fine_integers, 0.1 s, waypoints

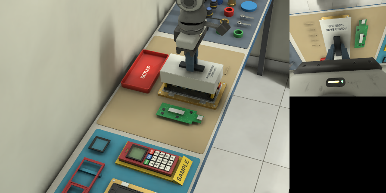R 614 43 105, -1 0 -100, 9 100 0, 19. Camera 387 948 896, 28 -66 -70, -95 -32 -7
61399,4347,10502,-1369,-31303,65,1876

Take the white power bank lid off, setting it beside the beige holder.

61671,7724,12978,-1366,-31299,75,0
